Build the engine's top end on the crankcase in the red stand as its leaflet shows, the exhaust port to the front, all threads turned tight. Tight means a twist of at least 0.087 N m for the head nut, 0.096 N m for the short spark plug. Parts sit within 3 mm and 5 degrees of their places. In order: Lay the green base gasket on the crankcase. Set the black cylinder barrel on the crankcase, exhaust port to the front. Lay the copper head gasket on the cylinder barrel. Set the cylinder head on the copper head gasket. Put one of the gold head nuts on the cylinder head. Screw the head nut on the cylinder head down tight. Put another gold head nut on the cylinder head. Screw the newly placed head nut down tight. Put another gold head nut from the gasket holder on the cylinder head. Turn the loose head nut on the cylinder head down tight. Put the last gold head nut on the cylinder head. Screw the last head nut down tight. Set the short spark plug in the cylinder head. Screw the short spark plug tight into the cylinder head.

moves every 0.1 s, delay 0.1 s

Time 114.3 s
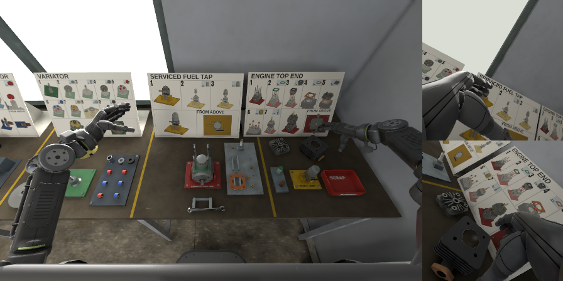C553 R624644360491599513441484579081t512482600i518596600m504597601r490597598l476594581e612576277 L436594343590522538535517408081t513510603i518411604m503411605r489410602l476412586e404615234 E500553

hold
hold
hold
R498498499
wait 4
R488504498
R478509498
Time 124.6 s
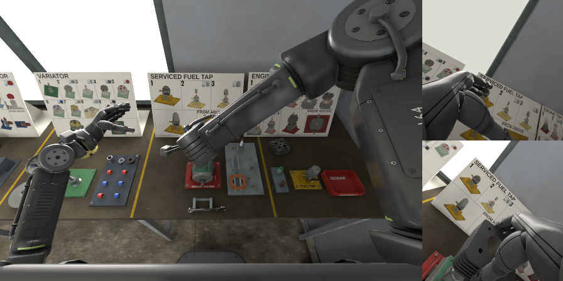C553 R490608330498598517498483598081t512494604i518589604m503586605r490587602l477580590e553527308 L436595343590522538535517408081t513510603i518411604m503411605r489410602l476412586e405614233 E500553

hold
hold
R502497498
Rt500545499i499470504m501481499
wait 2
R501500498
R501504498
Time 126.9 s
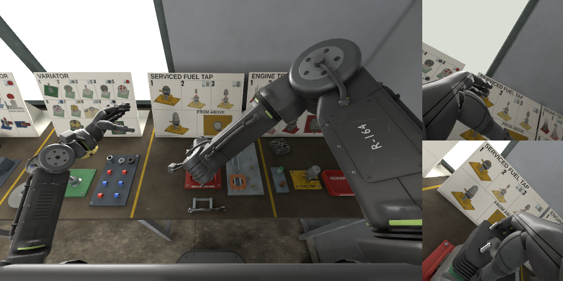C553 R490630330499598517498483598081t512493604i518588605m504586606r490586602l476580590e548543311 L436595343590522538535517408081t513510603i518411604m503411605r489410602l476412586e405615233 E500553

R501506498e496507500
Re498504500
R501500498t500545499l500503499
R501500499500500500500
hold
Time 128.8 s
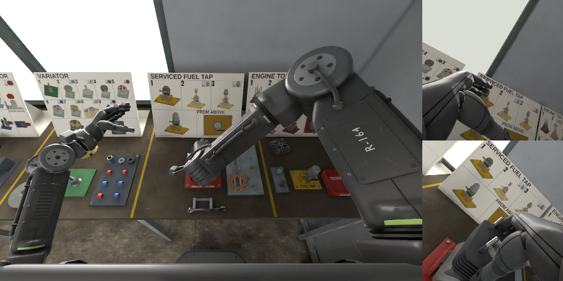C553 R490632330498598518498482598081t513493604i517588604m503586605r490586602l476579590e548544311 L436595343590522538535517408081t513510603i518411604m503411605r489410602l476412586e405614233 E500553

hold
R501499499t498525502i500483503m501490500r500495501
Rt500502500i500499500m500499500r500499500
Rt500499500i500501500m500501500r500501500
Rt500499500i500502499m500502500r500502500l500502499
Rt500499500i500502499m500502500r500502500l500503499
Ri500502499m500502500r500503500l500503498
Rt500495497i500508496m500508497r500507497l500510495
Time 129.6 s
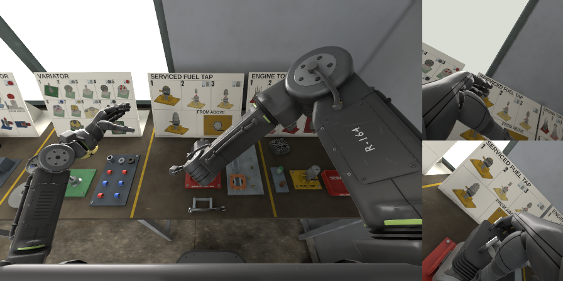C553 R490632330498598518498482598081t513488603i517591603m503589605r489589602l476580590e548544312 L436595343590522538535517408081t513510603i518411604m503411605r489410602l476412586e405615234 E500553

Rt500491495i500507496m500508496r500508496l500515490
Rt500492495i500503498l500511493
Rt501497498l500507495
Rl500503498
Rt501502501l500501499
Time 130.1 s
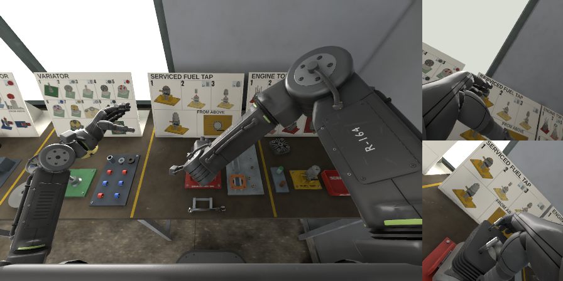C553 R490632330498598518498482598081t513480598i517597600m503597602r489597598l476594582e548544312 L436595343590522538535517408081t513510603i518411604m503411605r489410602l476412586e405615234 E500553

hold
Rt500501500
R501495499t499500500
R501485499
R501474499
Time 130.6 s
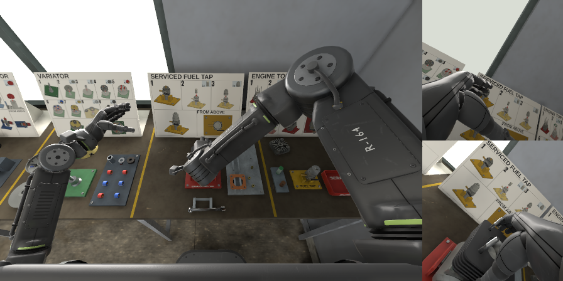C553 R490632330499598518498482598081t514483599i517596600m503597601r489597598l476595581e548544312 L436595343590522538535517408081t513510603i518411604m503411605r489410602l476412586e405615234 E500553

R501464499e509475497
R501460499e508469495
R501461499
R501468498
hold
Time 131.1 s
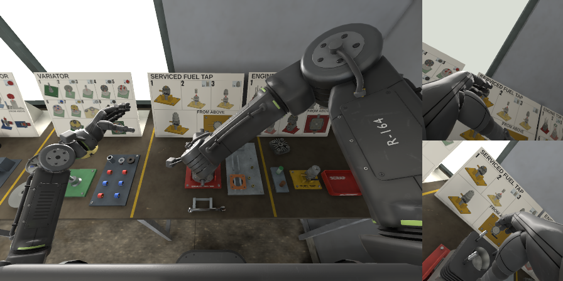C553 R490619330498598518498482598081t513482599i517596600m503597601r489597598l476595581e551533310 L436594343590522538535517408081t513510603i518411604m503411605r489410602l476412586e405615234 E500553

hold
hold
R501498499
hold
hold
Rm500499500
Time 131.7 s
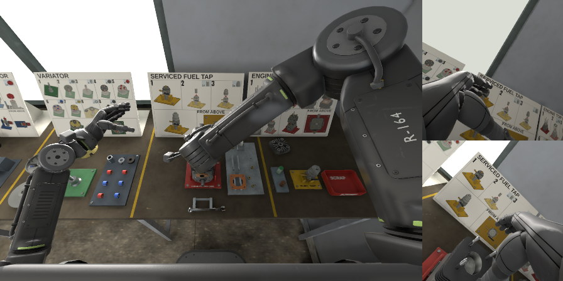C553 R490615330499598518498482598081t513482599i517596600m503597601r489597598l476595581e552531310 L436594343590522538535517408081t513510603i518411604m503411605r489410602l476412586e405614234 E500553

Rt500501501i499498501m500490502r500494502l500499501
Rt500504503i497495503m500464495r500470502l501484508
Rt500506503i496494503m501446474r501445485l504455505
Rt500506503i497494503m502455462r502446464l506442482
Rm501478472r502469458l504458463
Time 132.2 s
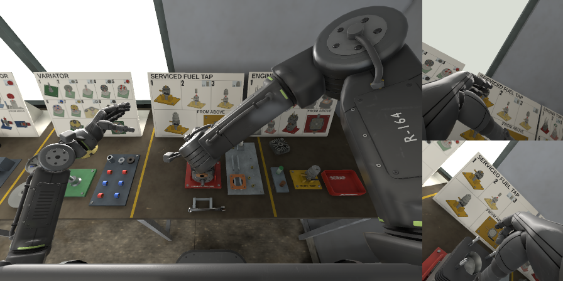C553 R490615330499598518498482598071t513486602i514591603m504549587r490552593l479562589e552531310 L436594343590522538535517408081t513510603i518411604m503411605r489410602l476412586e405614234 E500553

Rm501494485r501491472l502483469
Rm500498494l501498485
Rr500501497l501500497
R508499496t500505501i499496501m500500498r500500499l500501496
R522499490499500500500t500509500i499491499
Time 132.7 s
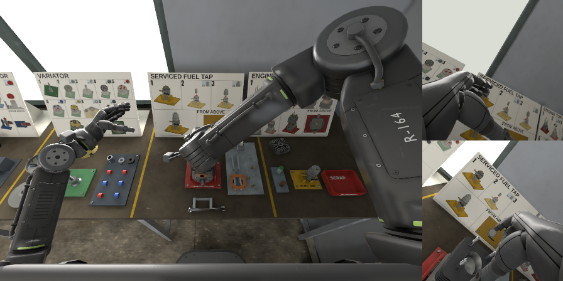C553 R490615330499598518498482598059t513490603i513588604m505536563r491534556l482533552e552531310 L436594343590522538535517408081t513510603i518411604m503411605r489410602l476412586e405614234 E500553

R539499483497500500500t500511496i500488495e532492497
R554500477496500500500t500513489i500487487e545490494
R563503474495500500500t500512487i500489488e552491491
R566510472495501500500t500512491i500490493e554498490
R563522473494501500500t500511496i501490498e550509490
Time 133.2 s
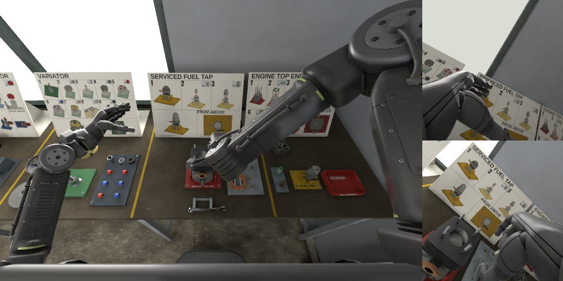C553 R506616324498599514498486599032t513508593i513569592m505537562r491534556l482533550e563529308 L436595343590522538535517408081t513510603i518411604m503411605r489410602l476412586e405615234 E500553

R556536475494501499500t501510499i502489500e542521494
R548549479494501499500t501504499i501495499e532531498
R540558482494500499500i500496500e527545499
R533564485494500499500e534561495
R530567486494500499500t500501500e540572487
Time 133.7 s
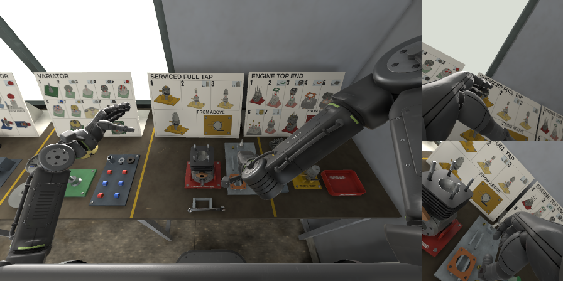C553 R527634315499600506498494600017t514518590i514557592m505537562r491534556l482533550e581542306 L436595343590522538535517408081t513510603i518411604m503411605r489410602l476412586e404614234 E500553

R526564488495501499500t500504500e540573481
R520557491496501500500t500501500i501498499e533565478
R513544494t500506498i501493497m500500498r500500498l501500499e523551480
R507528496499500500500t500501500i500499500m501500500r500500499l501500500e515532486
Rt500501501i499502501m500500501r501500500
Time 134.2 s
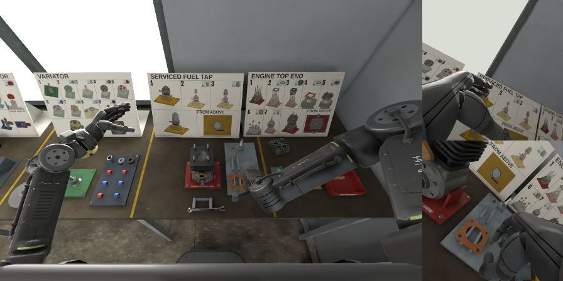C553 R533654312500600500499500600010t514523589i515553590m505537561r491534555l482533550e593565300 L436595343590522538535517408081t513510603i518411604m503411605r489410602l476412586e404614234 E500553

Rt500499501m500500501r500500501
hold
Ri500501500
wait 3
R499500500
hold
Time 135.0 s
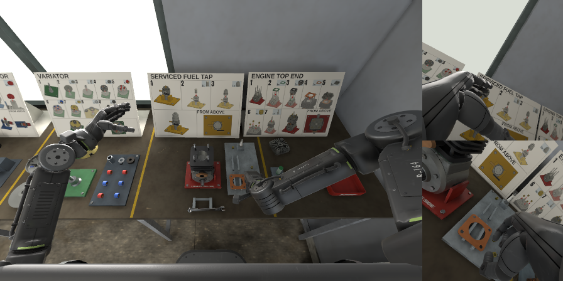C553 R534655312500600500499500600012t514522591i514557592m505537562r492534556l482533550e594566299 L436594343590522538535517408081t513510603i518411604m503411605r489410602l476412586e404614234 E500553

hold
hold
hold
R491507503500501500500e494513500
R483515506e488522501
R481520507
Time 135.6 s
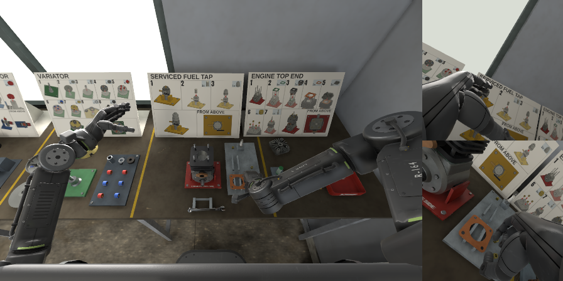C553 R532657313500600500499500600012t514522591i514557592m505537562r492534556l482533550e593567299 L436594343590522538535517408081t513510603i518411604m503411605r489410602l476412586e404614234 E500553

R485521505500501500500
R491520503e492521497
R496519501e498522493
R499514499e502517492
hold
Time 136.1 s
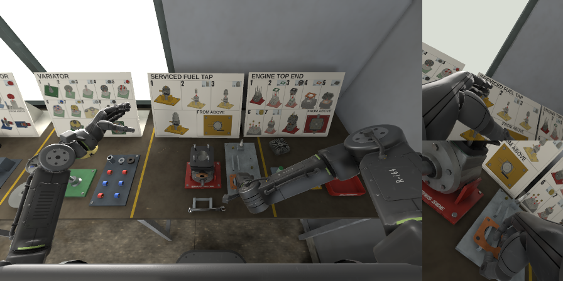C553 R528665314500600500500500600013t514522591i514557592m505537562r492534556l482533550e589578298 L436595343590522538535517408081t513510603i518411604m503411605r489410602l476412586e404614234 E500553

hold
Rt500503500i500497500
Rt500505500i500495500
Ri501495500
Ri501495500
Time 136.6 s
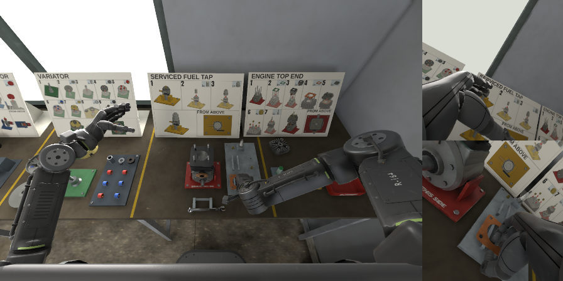C553 R528666314500600500500500600008t514525591i515554592m505536562r492534556l482533550e589579297 L436595343590522538535517408081t513510603i518411604m503411605r489410602l476412586e404614234 E500553

Ri501495500
Rt500501500i500495500
Rt500502500i500495500
Rt500503500i500499500
Rt501501499i501498498
Rt501503498i501496497m500500498r500500498l500500498
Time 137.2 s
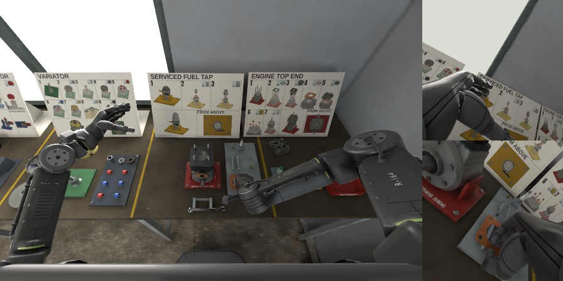C553 R528666314500600500500500600002t514528591i515548593m505536562r492534556l482533550e589579297 L436595343590522538535517408081t513510603i518411604m503411605r489410602l476412586e404614234 E500553

Rm500500497
Rt500504498i500495498r500500497
Rm500500497l500500498
Rr500500498
Rm500500497r500500498l501500498
hold
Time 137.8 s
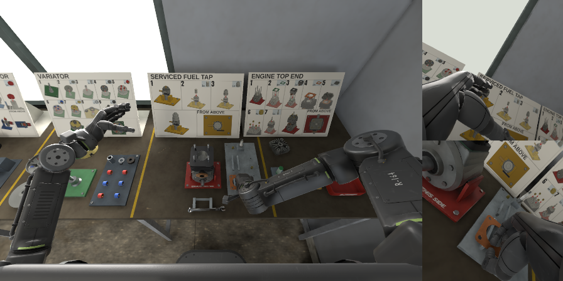C553 R528666315500600500500500600001t514528590i516547591m505537557r492533552l482533547e589579297 L436595343590522538535517408081t513510603i518411604m503411605r489410602l476412586e404614234 E500553

Rm500500497r500500498l500500498
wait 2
R501496499
R501490499m500501500r500501499l500501499
R501481500
R500474500500499500500
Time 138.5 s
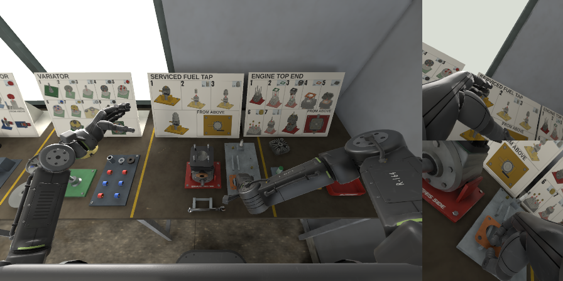C553 R528664314500600500501500600002t514528590i515547592m505537554r492534549l482534544e590578297 L436595343590522538535517408081t513510603i518411604m503411605r489410602l476412586e404614234 E500553

R500469501500496500500
R499466503500492500500i501496498r500501499e510474503
R498469505500486500500
R498473506500481501500e515475497
R497476506501478501500e520480492
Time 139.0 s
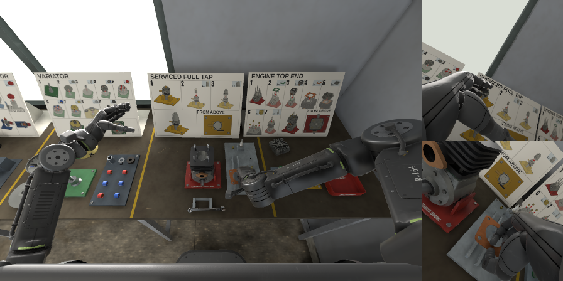C553 R527653316500600500491500600002t514528590i516547592m505537554r492535548l482534544e593571298 L436595343590522538535517408081t513510603i518411604m503411605r489410602l476412586e404614234 E500553

R498475507501476501500e523484487
R498474508501476501500e521484487
R497473509501475501500e520481488
R497473509501475501500e517481489
R497473509501475501500e516479490
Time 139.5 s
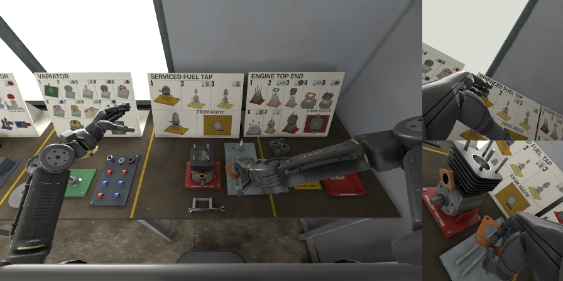C553 R526644319499600501461499592001t514528590i516547592m505537554r492535548l482534544e601563294 L436595343590522538535517408081t513510603i518411604m503411605r489410602l476412586e404614234 E500553

R497473509501476501500
R497473508501476501500
R497473508500475501500e505470498
R497473508500475501500e503469498
R497473509500475501500e499470500
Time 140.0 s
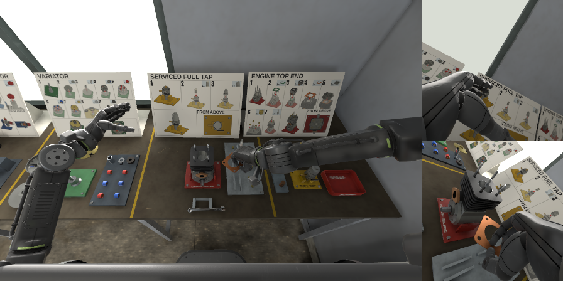C553 R525633323498600501431498572001t514528590i516546592m505537554r492535548l482534544e606552292 L436595343590522538535517408081t513510603i518411604m503411605r489410602l476412586e404614234 E500553

R497473509501476501500e496465502
R497474508501475502500e489460505
R496475507501476502500e481452508
R497480506500478502500e470447512
R499485507501482500500e470453511
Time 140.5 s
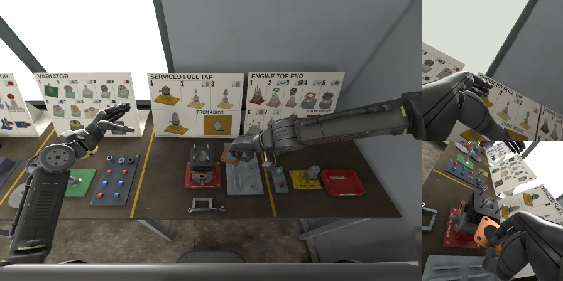C553 R523624325496600500411497546000t514529589i516546591m505537554r492535548l482534544e601537293 L436594343590522538535517408081t513510603i518411604m503411605r489410602l476412586e404614234 E500553

R500488508502484500500t501504499i501495498r500501500e481474507
R497487512502482500500e504510500
R494484516501479501500
R492485521500476501500
R492488524500475502500
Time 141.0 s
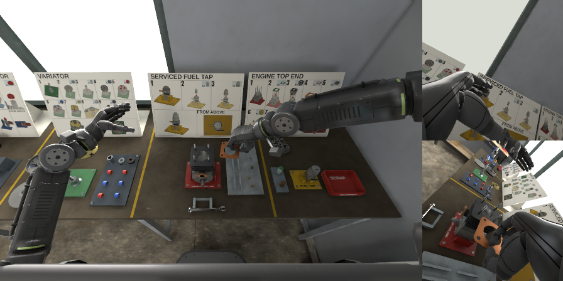C553 R522619331497600501403497523000t515530590i517544592m505537554r492536548l482534544e601538294 L436595343590522538535517408081t513510603i518411604m503411605r489410602l476412586e404614234 E500553

R492492522500478502500
R492495518500481502500
R494496512500487502500
hold
R499499502501497501500
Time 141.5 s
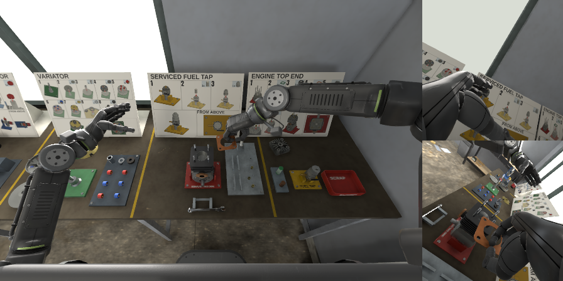C553 R519617338495600499400495500000t515530590i517544591m505537554r492536548l482534544e598548297 L436595343590522538535517408081t513510603i518411604m503411605r489410602l476412586e404614233 E500553

hold
hold
hold
R488500495499502500500i500497498
R476500491498504499500
R465500487497505499500e476489515
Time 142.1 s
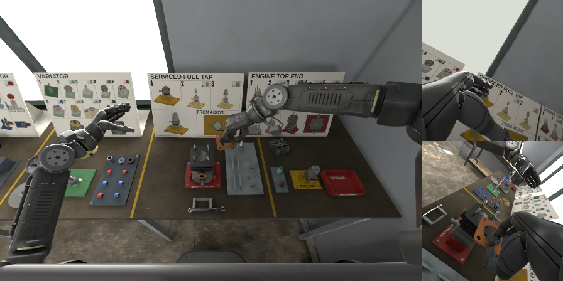C553 R518617338494600500400494499000t515530590i516544591m505537554r492536548l482534544e598548298 L436595343590522538535517408081t513510603i518411604m503411605r489410602l476412586e404614234 E500553

R459500485497506499500r500500501e472484516
R458500485497506500500
R461500486497506500500
R469501488498505500500
R479503491498504500500
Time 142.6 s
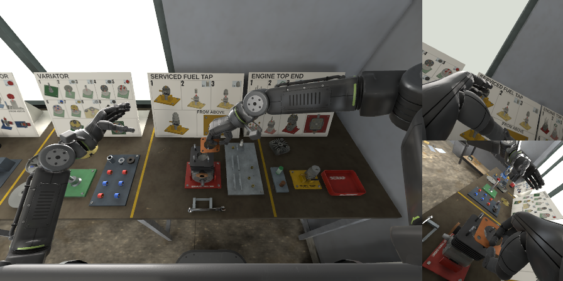C553 R504617333496600496400496507000t514530590i516544591m505537554r492536549l482534544e588543303 L436595343590522538535517408081t513510603i518411604m503411605r489410602l476412586e404614234 E500553

R488506495
R495508497
R498507498
hold
hold
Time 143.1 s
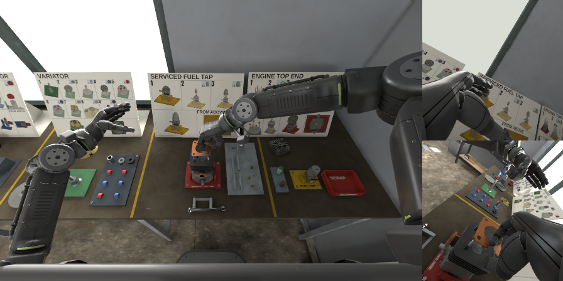C553 R498620331496600494401496510000t514530590i516544591m505537554r492536549l482534544e583543306 L436595343590522538535517408081t513510603i518411604m503411605r489410602l476412586e404614234 E500553

hold
hold
R501499499501499500500
R501499498501498500500
hold
hold
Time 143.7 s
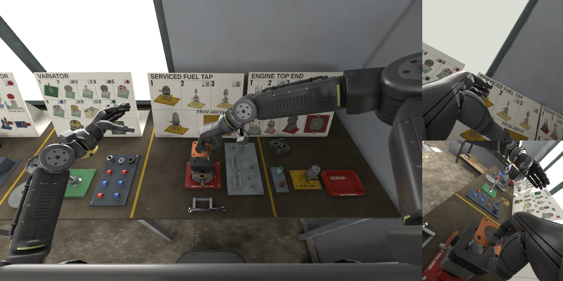C553 R498620331496600495400496509000t514530590i516544591m505537554r492536549l482534544e583543306 L436595343590522538535517408081t513510603i518411604m503411605r489410602l476412586e404614234 E500553

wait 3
R501501499
R500501499500500499500
R500502500
R500502499
R500502499
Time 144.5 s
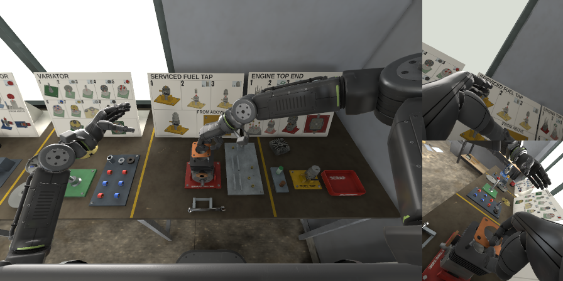C553 R498620331496600495400497509000t514530590i516544591m505537554r492536549l482534544e583543306 L436595343590522538535517408081t513510603i518411604m503411605r489410602l476412586e404614234 E500553

hold
R501501498
R502501498
hold
R502501499
